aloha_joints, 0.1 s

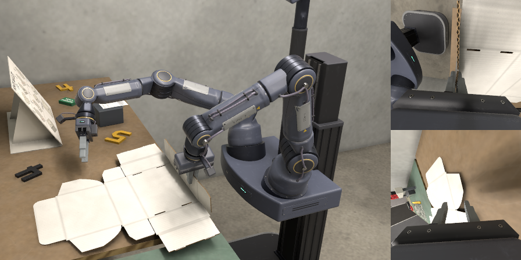R joints 16 67 47 36 -20 71 21, 715 -115 82, 21 69 -69, -21 -66 -72, 40. L joints -15 20 -18 97 8 69 86, 435 176 99, -9 -37 -92, 100 0 -9, 3. Torso joints 402. Base. Camera 905 1285 844, -36 -83 -43, -92 39 2
[-0.259, 0.354, -0.313, 1.687, 0.145, 1.209, 1.506, 0.02, 0.271, 1.164, 0.828, 0.628, -0.343, 1.241, 0.360, 0.36, 0.402, 0.000, 0.000, 0.000]

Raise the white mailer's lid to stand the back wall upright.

[-0.275, 0.362, -0.312, 1.568, 0.144, 1.398, 1.570, 0.00, 0.319, 1.193, 0.865, 0.680, -0.327, 1.167, 0.326, 0.36, 0.403, 0.000, 0.000, 0.000]
